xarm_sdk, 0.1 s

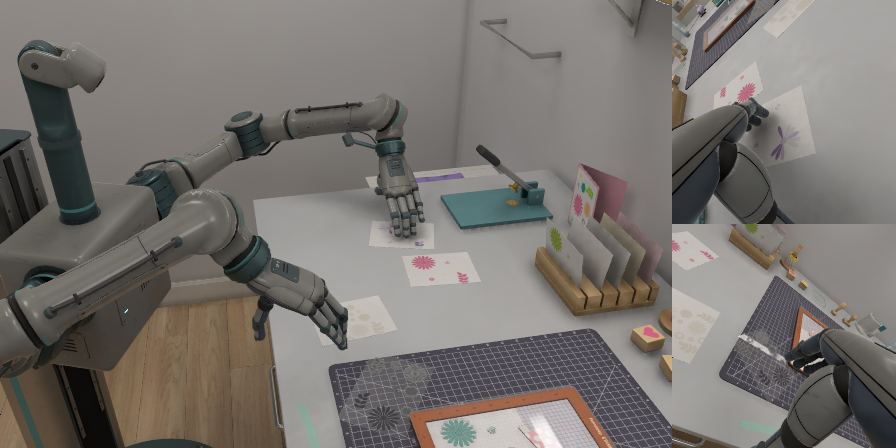R 493 -180 911, 0 0 -100, 98 22 0, 93, tips 15 -10 122, 21 103 119, 4 105 123, -13 105 119, -28 102 98. L 541 360 786, -5 11 -99, -43 90 12, 93, tips 15 37 105, 21 -131 99, 4 -132 103, -13 -132 99, -32 -124 76. Camera 700 -842 1508, -19 83 -52, 98 21 -2
right.set_servo_cartesian([492.9, -180.3, 910.6, -179.8, -0.1, 102.8])
right.set_gripper_position(850)
right.move_thumb(14.8, -9.7, 122.0)
right.move_index(21.3, 103.4, 119.1)
right.move_middle(3.9, 105.1, 122.9)
right.move_ring(-12.5, 105.4, 119.5)
right.move_little(-28.4, 101.5, 98.4)
left.set_servo_cartesian([541.5, 359.5, 786.4, 173.1, -0.2, -154.6])
left.set_gripper_position(850)
left.move_thumb(14.9, 37.1, 104.8)
left.move_index(21.2, -130.6, 98.9)
left.move_middle(3.5, -132.4, 102.7)
left.move_ring(-12.7, -132.4, 99.0)
left.move_little(-32.0, -124.4, 75.9)

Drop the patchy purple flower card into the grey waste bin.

right.set_servo_cartesian([492.9, -180.4, 910.6, -179.8, -0.1, 102.8])
left.set_servo_cartesian([541.9, 359.3, 782.2, 173.2, -0.2, -154.5])
left.move_thumb(14.7, 36.7, 105.4)
left.move_index(21.1, -130.9, 99.2)
left.move_ring(-12.9, -133.0, 98.9)
left.move_little(-31.9, -124.4, 75.9)
